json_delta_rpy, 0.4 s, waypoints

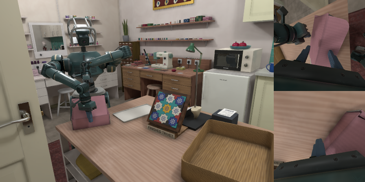R 571 10 65, 7 11 -99, -70 -70 -13, 0. L 422 7 188, 47 1 -88, -88 -4 -47, 60. Base. Camera 1650 55 557, -93 22 -29, 25 97 -4

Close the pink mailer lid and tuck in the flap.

{"right": {"position": {"x": -1.9, "y": 1.2, "z": -0.2}, "rotation": {"roll": 0.1, "pitch": -0.1, "yaw": 0.0}}, "left": {"position": {"x": 0.3, "y": -0.2, "z": -0.6}}, "base": {"forward": 0.0, "left": -0.3, "turn_left": 0.0}}
